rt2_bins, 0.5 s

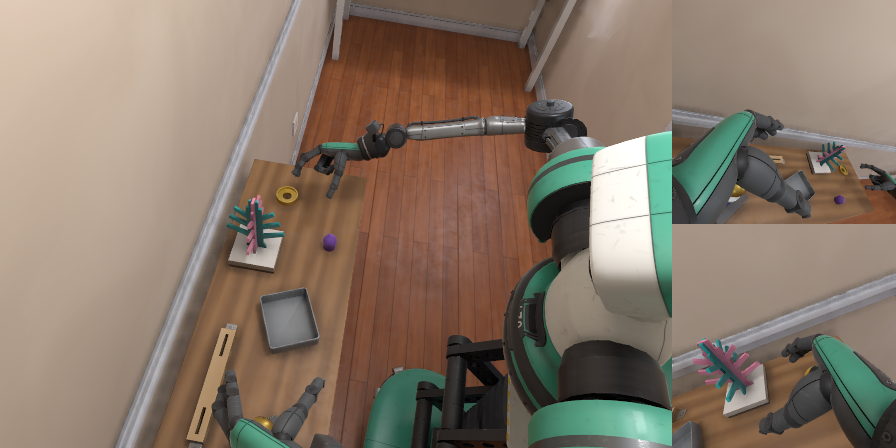R 529 -358 154, 33 73 -60, 91 -42 -1, 88, tips 15 -5 125, 24 98 125, 6 98 125, -10 40 65, -21 39 59. L 444 197 377, 10 -89 -45, -98 -17 13, 96, tips 15 12 123, 21 -106 124, 4 -106 125, -13 -107 122, -28 -104 102. Camera 367 396 1016, 7 -60 -80, -97 -24 9

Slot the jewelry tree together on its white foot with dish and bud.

0 130 115 116 125 131 90 21 128 128 128 128 128 128 128 128 128 128 128 128 128 128 128 128 128 128 128 128 128 0 128 128 128 128 128 128 128 128 128 128 128 128 128 128 128
